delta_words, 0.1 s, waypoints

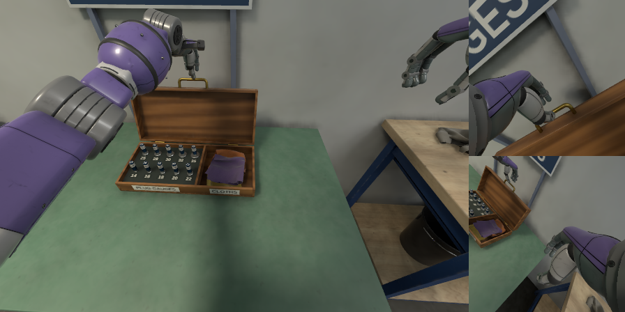R 347 160 328, -1 100 0, -27 -1 96, 46, tips 15 16 124, 21 78 125, 4 78 125, -12 77 122. L -139 267 668, 2 96 30, -5 30 -95, 23, tips 15 -28 124, 21 -65 125, 4 -65 125, -13 -66 122. Base. Head 3 46. Camera 570, 0 72 70, 100 0 0

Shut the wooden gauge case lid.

R right 0 tipaway 0 open 1t500499500i500500500m500500501r499501501 L down 6 away 1 tipaway 0 open 1t500500500i500500500m500500500r500500500 E505502
